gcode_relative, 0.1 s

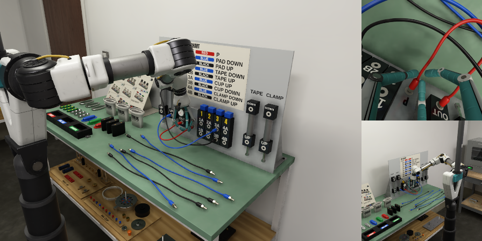R 696 -102 108, 24 1 -97, -2 100 0, 14, tips 0 -14 200, 11 7 200, -12 7 200. Base. Camera -223 -933 668, 67 63 -38, 69 -72 1

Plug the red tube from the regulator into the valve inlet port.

G91 G1 X0.6 Y-0.2 Z0.0 A0.0 B0.0 C0.0 S0.0
M100 (thumb) 0.0 1.2 0.0
M100 (index) -1.8 -1.0 0.1
M100 (middle) 2.4 -0.5 0.2
